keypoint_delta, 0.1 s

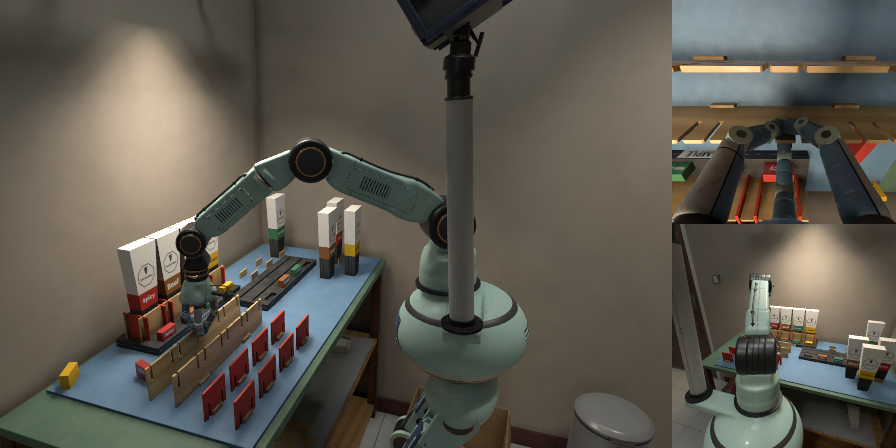R -345 612 1044, 0 100 0, -75 0 -66, 1, tips 0 -6 146, 6 3 146, -11 7 147. Base. Camera 693, 0 29 96, 100 -1 0

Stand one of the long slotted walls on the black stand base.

R500500500518499516482499484t500523484i473484476m530482476 B500500500
